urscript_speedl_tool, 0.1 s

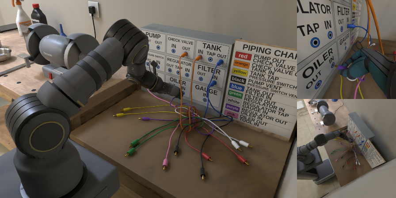R 121 488 849, 41 71 57, 81 0 -59, 3, tips 13 27 105, 13 49 106, 6 38 53. Base. Camera 550, 0 51 86, 100 1 0

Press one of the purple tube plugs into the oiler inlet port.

speedl(in_tool([0.014, 0.001, 0.014, 0.00, 0.00, 0.00]), a=5)
rq_move(255)
set_thumb([-0.011, -0.008, -0.002])
set_index([0.000, 0.000, 0.000])
set_middle([0.000, 0.000, 0.000])
set_base([0.000, 0.000, 0.00])
